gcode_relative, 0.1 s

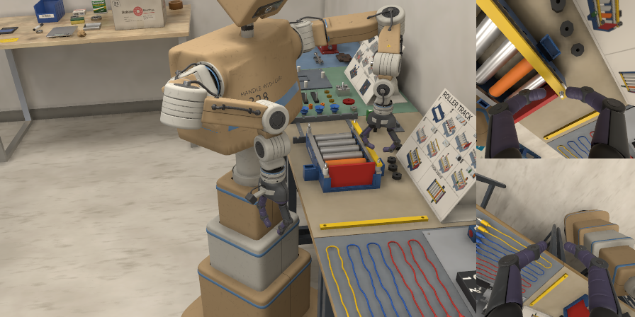R 342 -327 185, 0 0 -100, -98 18 0, 27, tips 0 -22 146, 0 21 147. L 343 270 126, -1 1 -100, 99 13 -1, 28, tips 0 23 130, 0 -22 130. Base. Camera 963 -1164 995, -57 65 -50, 77 63 -5

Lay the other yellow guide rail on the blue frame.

T1 G91 G1 X-0.2 Y-0.4 Z-0.1 A0.0 B0.0 C0.0 S27.2
T2 G91 G1 X17.8 Y-17.6 Z-0.1 A-0.1 B0.0 C-7.0 S27.6
